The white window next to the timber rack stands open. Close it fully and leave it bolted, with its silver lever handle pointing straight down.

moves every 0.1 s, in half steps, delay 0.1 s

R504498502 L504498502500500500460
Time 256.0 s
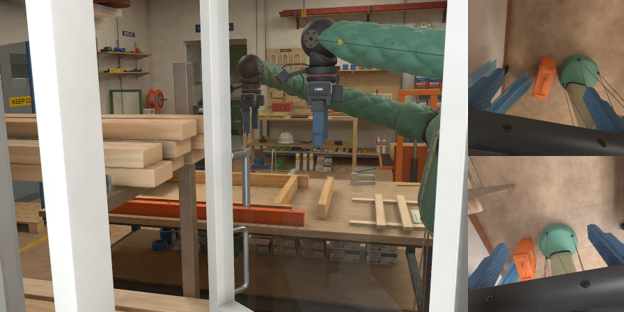C510 R516551652500600500527500596110e593522750 L549539499500600500527500596110e647509423

L499496498498494504460
L489498496495486509460
L481498492492478516460
L476500489492472519465
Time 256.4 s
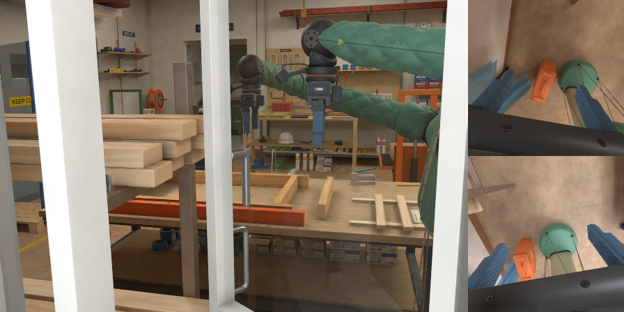C510 R516552652500600500527500596110e593522750 L547540499496600498520503598074e648508423

L470500485491468520500
L472500484491468520500
L472500484490468523500
L472500481491470525500
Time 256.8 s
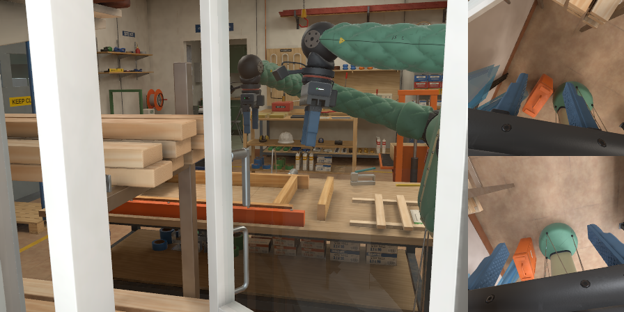C510 R516552652500600500527500596110e593522750 L540540495483598489497511599050e650503425

L474502477491472525500
L475502474490472526500
L475502474488472527500
L474504470488474527500
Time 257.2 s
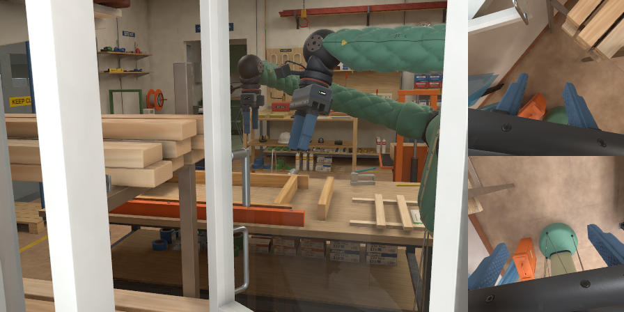C510 R516552652500600500527500596110e593522750 L534541490470593477474515595050e652498427

L474506467490476529500
L477506465488478530500
L478506459489478531500
L478506456489480531500
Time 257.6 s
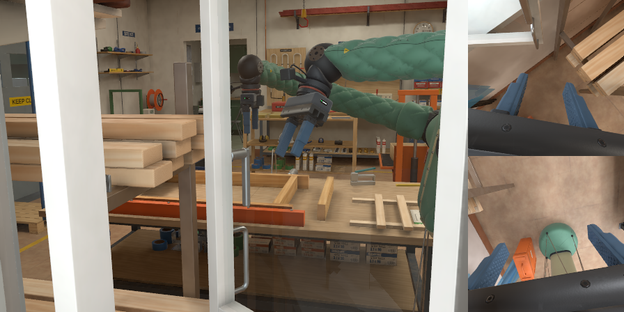C510 R516552652500600500527500596110e593522750 L528543483457583464454515588050e654496428

L478508453489484534500
L477508452489486537500
L479510451489488537500
L480510449489490537500
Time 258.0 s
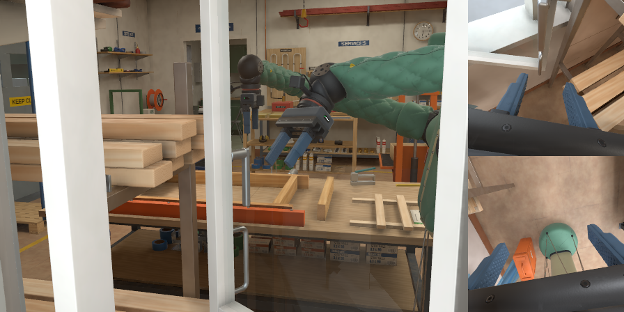C510 R516552652500600500527500596110e593522750 L522546472443567452441508581050e658496428

L482508455488492533500
L487506464490496526500
L493504478494498518500
L500498490
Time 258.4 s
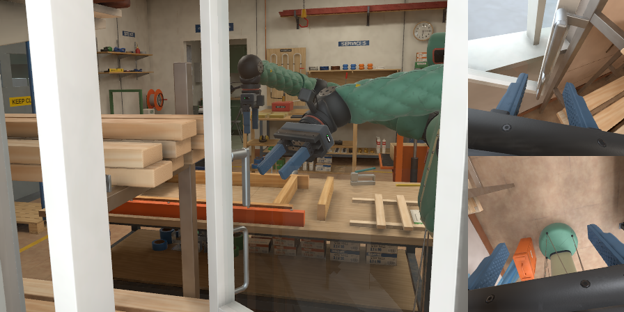C510 R516552652500600500527500596110e593522750 L518548463433550445437501577050e660499426

hold
hold
hold
hold
hold
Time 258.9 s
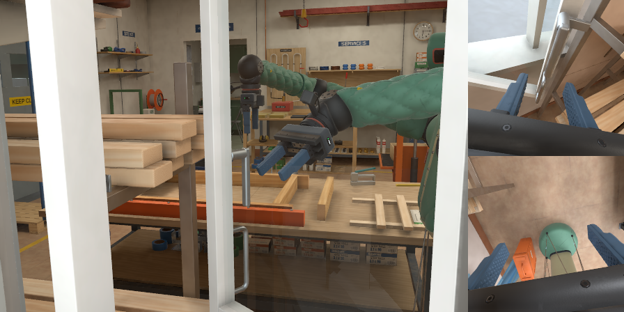C510 R516552652500600500527500596110e593522750 L518548463433549445436500577050e661499426

L506494501
hold
L505494503
hold
hold
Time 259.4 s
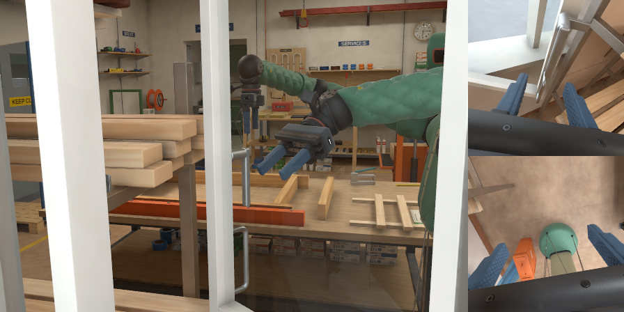C510 R516552652500600500527500596110e593522750 L519548463433549445436500577050e662499426

L480500488
L456506474e450522491
L444514465e441528490
L446516464e444532491
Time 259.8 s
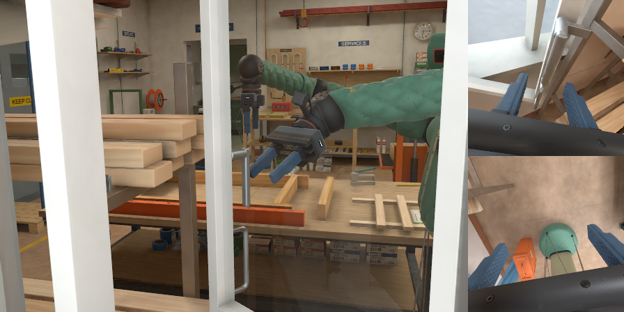C510 R516551652500600500527500596110e593522750 L512549459433549445436500577050e658501425

L458516470e451534490
L473512478e461526493
L488506489
L498502497
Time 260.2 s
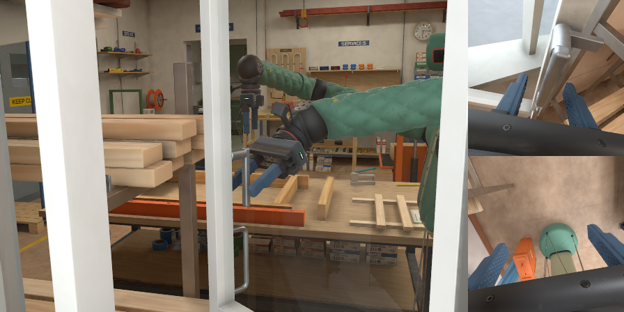C510 R516552652500600500527500596110e593522750 L503553453433549445436500577050e652505424

hold
hold
L502496499500500500460
L502496499500500500460
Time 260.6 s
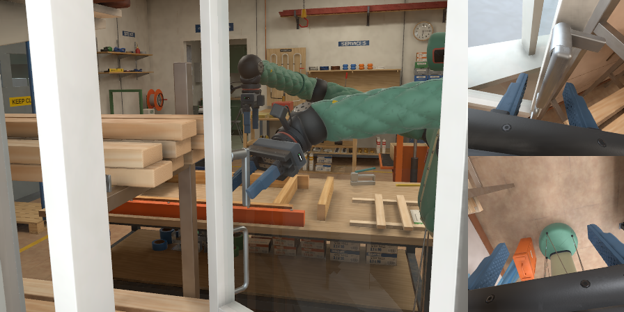C510 R516551652500600500527500596110e593522750 L503554453433549445436500577050e651505424

L503496500498500501460
R504496502 L504496502498500501460
hold
hold
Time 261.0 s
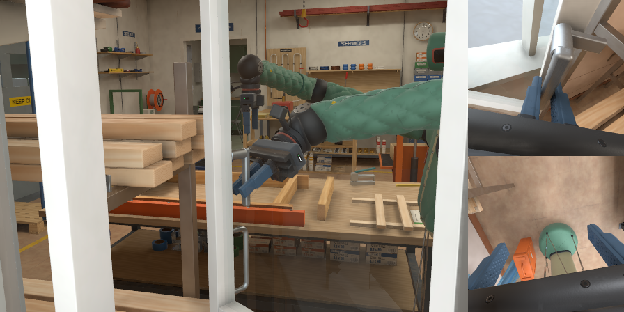C510 R516551652500600500527500596110e593522750 L503554452433548444436500577014e651505424

L504494502
L501494492492496493500
L495494478483494485500
L488492466475490479500
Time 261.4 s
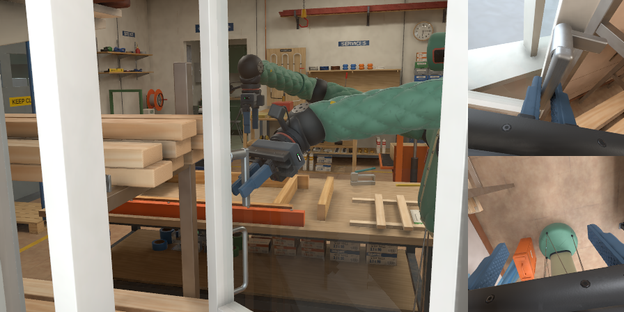C510 R516551652500600500527500596110e593522750 L502554451435549442435504576014e650505424

L482492455473488476500
L479490451472486474500e426498513
L478488446473484473500e424496517
L478486446473482473500e421496519
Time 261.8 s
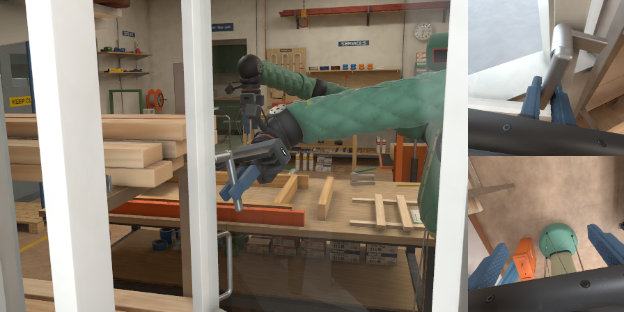C510 R516552652500600500527500596110e593522750 L498553441449547428431529567014e640503426

L478486443476482473500e422496521
L477482442476482473500e421488526
L478482441478482472500e421480532
L478480441479482473500e419476539
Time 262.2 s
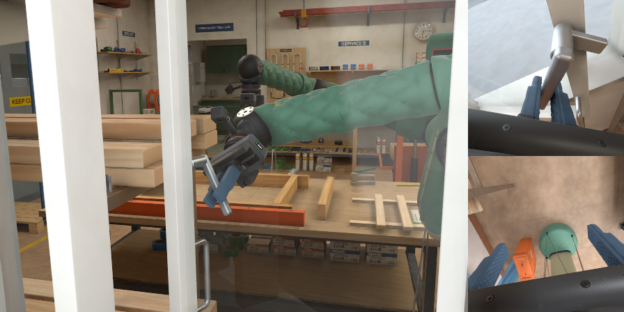C510 R516552652500600500527500596110e593522750 L492551429469542415432552551014e628500430

L479480438480480472500e416472546
L480478436480480472500
L482478435482480471500
L482476435483480472500
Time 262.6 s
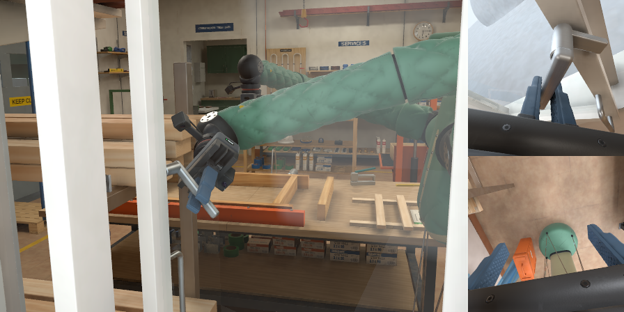C510 R516552652500600500527500596110e593522750 L486548413494534406440574530014e611493440

L485476436485480474500
L485482443491482482500
L488488456495486494500
L490490465497490500500e444512526
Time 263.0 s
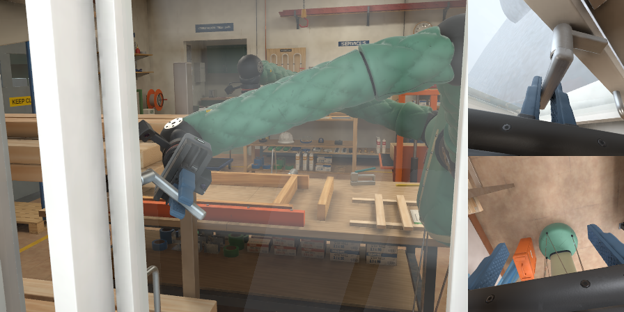C510 R516552652500600500527500596110e593522750 L483546402510528404447583519014e602492446

L495492474498492501500e450510524
L496492482498494501500
L497492487498496501500
L500492490498498501500
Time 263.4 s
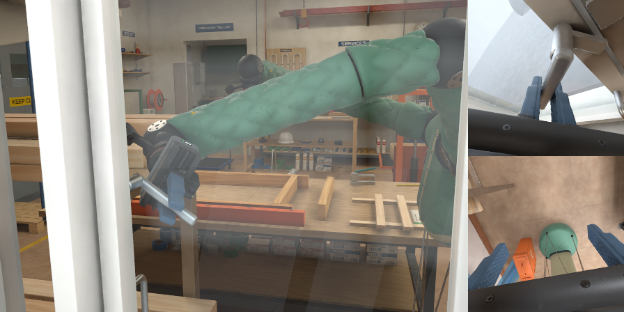C510 R516551652500600500527500596110e593522750 L481546396516528405446583515014e596493448

L501492492498498501500
hold
L501492494
hold
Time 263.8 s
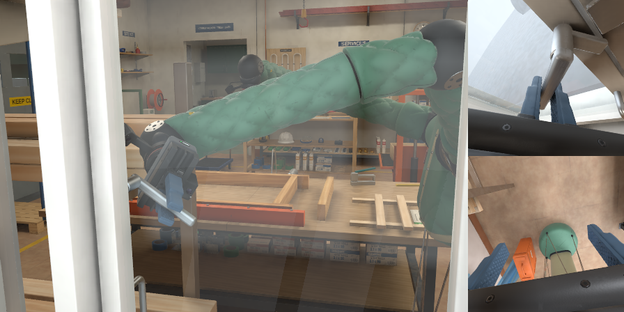C510 R516551653500600500527500596110e593522750 L481546396517527405446583515014e595494449

hold
L499492496500500503500
L496500495502500516500
L490508497508500532500
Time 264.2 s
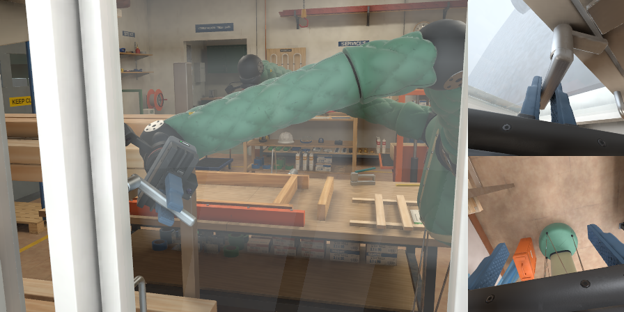C510 R516551652500600500527500596110e593522750 L481546396517528405446583515014e594494449

L487510500509500541500
L486510498509500541500
L484508500511500543500
L483508501509500544500
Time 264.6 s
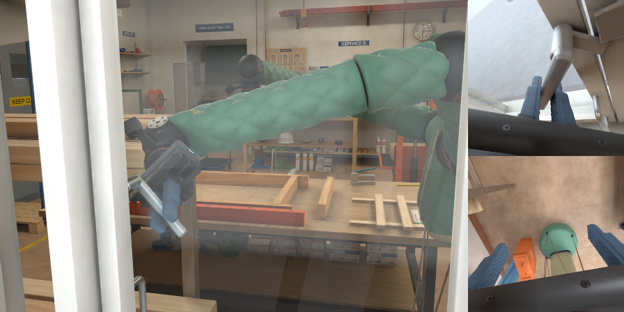C510 R516551652500600500527500596110e593522750 L478550397509538408426565520014e598499444

L481506502509500544500
L481504502509500541500
L481502502509500541500
L478500502509500541500
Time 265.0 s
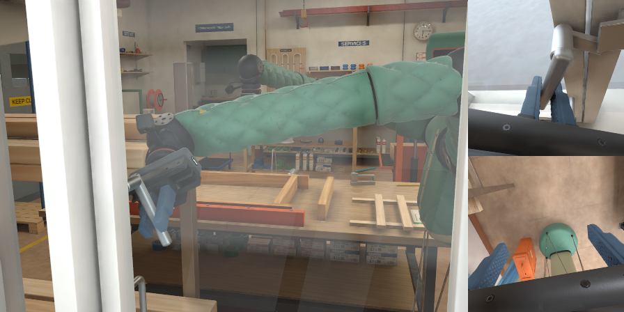C510 R516551652500600500527500596110e593522750 L473553398497545411411539523014e601506439

L478498502509500541500
L478496502509500541500
L478494502508500539500
L478494502509500537500
